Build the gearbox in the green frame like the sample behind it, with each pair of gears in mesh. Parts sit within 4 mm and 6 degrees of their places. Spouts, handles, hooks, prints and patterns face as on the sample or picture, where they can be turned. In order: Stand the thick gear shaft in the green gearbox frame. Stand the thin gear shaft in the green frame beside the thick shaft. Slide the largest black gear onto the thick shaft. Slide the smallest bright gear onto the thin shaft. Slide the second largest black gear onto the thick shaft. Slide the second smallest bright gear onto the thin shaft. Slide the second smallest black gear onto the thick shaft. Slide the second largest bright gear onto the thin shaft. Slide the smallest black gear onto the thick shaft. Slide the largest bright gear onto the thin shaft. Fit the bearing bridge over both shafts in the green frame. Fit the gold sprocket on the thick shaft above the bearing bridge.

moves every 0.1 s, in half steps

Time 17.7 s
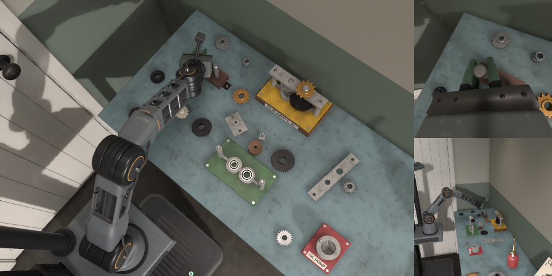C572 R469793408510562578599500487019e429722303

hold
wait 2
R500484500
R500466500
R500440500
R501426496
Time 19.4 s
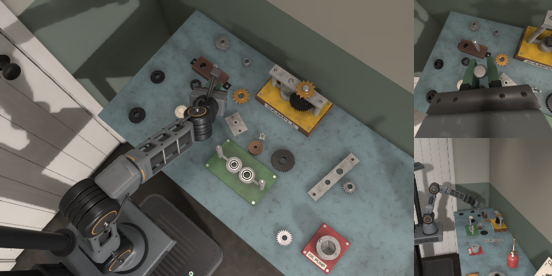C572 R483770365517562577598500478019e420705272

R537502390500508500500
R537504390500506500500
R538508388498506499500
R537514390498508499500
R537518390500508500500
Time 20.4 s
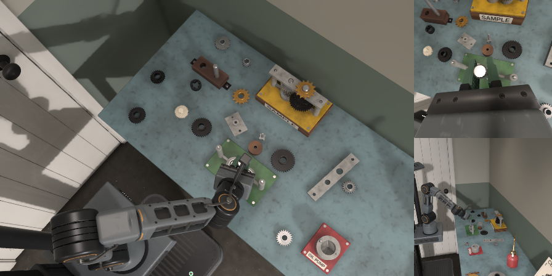C572 R500777311527561574594500466019e416702259

R513514460500502500500
R507508479
R503502492
hold
hold
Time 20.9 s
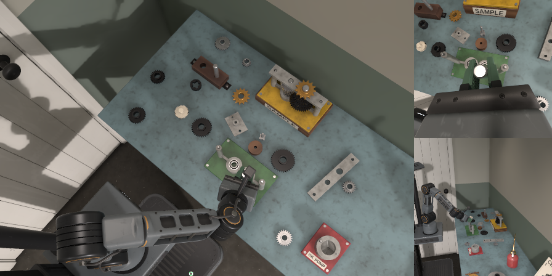C572 R502779305527561574594500465019e418703258

hold
hold
R502500513
R504504527
R505512535
R506518534
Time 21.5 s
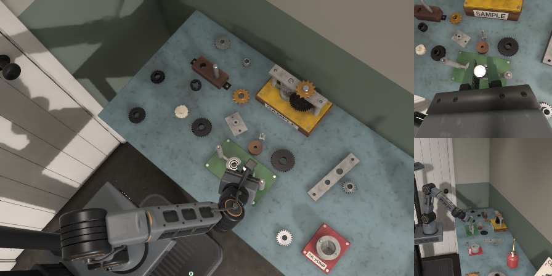C572 R503781311527561574594500465019e420703259

R503522522
R501524509
R498524499
R498524499499500502500
R500524500
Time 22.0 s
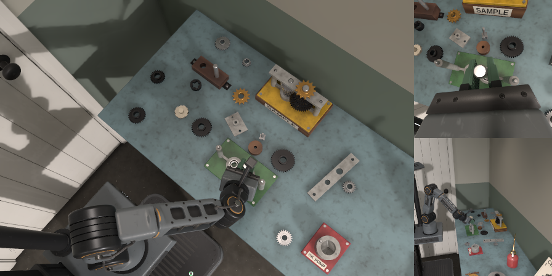C572 R503788313527561574594501465019e424704261

R503526499
R501518498
R501512498
R501506498
hold
hold
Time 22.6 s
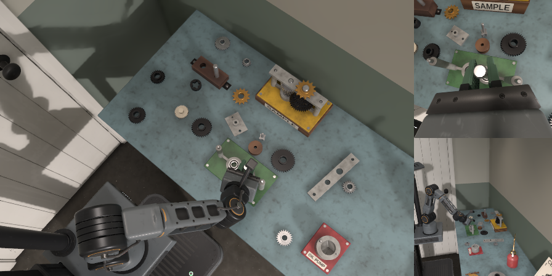C572 R503791313527561574594501465019e427705262

R501504498498500499510
R500502500
hold
hold
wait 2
R500498500
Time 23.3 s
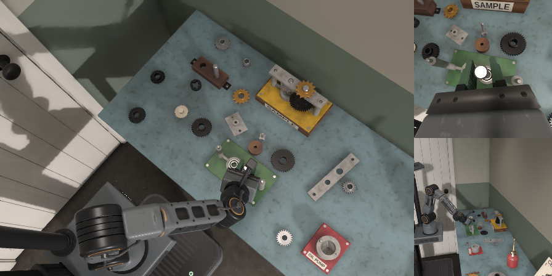C572 R503791313527562574594501465029e427705262

R501496498
R499484496
R497468491
R493446483
R490430480
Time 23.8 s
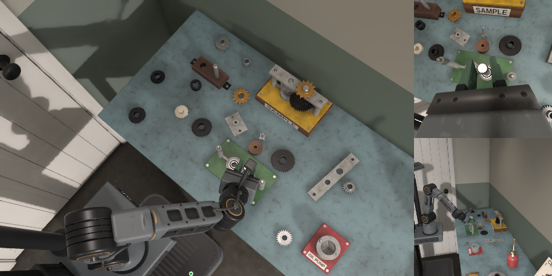C572 R503785311527562574594500465029e422704260

R487434496502498501500
R485454520502494501500
R480482559503490499500
R476500589503486499507
R472514607503482499500
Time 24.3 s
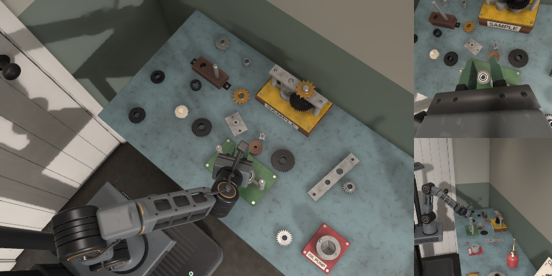C572 R497775323521560577596501473029e417703260

R474522609502482501500
R473524611503482499500
R471524611503482499500
R471524612503482499500
R473524611502482501500
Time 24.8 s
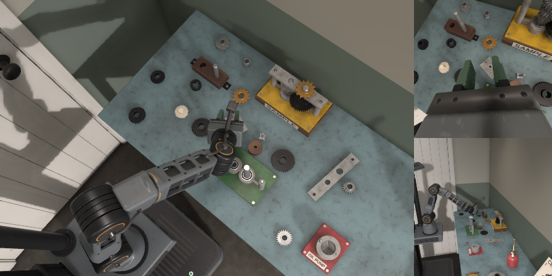C572 R491781349510559580599500488036e426706270

R472524613502482501500
R473524611503482499500
R472522609503482499500
R474522601502484501500
R478518583504488501500
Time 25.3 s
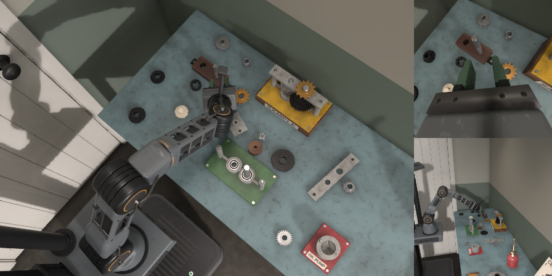C572 R483787380496558581600500505036e434713286

R485514563502490501500
R491508539503494499500
R495506521503496499500
hold
hold
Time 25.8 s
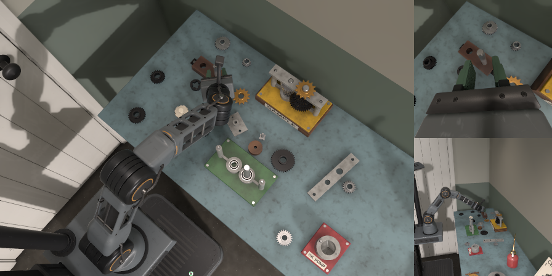C572 R481789387493557582600500509036e436718292

hold
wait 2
R499506508
R498514518
R495526532
R493532540
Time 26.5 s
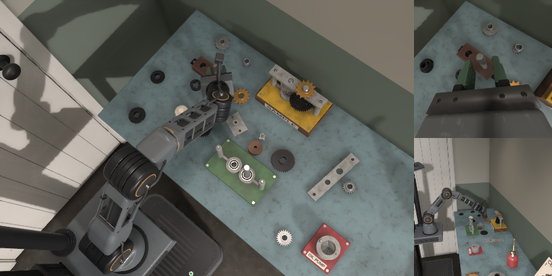C572 R481793392493557582600500509036e437720295

R494530538
R495522528500500500486
R497512516
R499506508
hold
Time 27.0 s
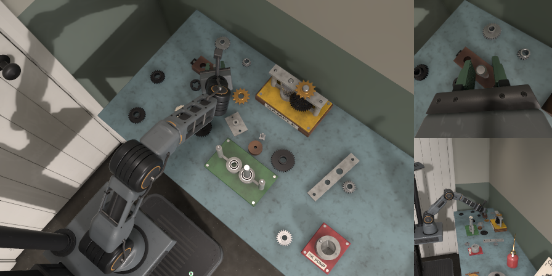C572 R480797397493557582600500509036e439724300

hold
R500500500
R500500500500500500472
hold
hold
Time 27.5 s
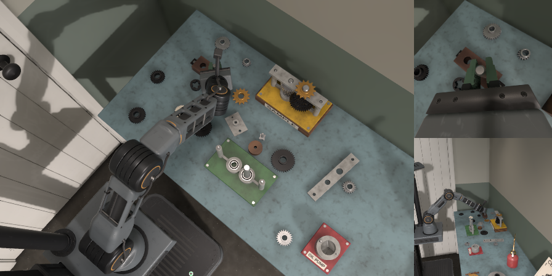C572 R480797397492557582600500509014e439724300

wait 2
R502486501
R502468501
R500444500
R501428496
R501428484500504500500
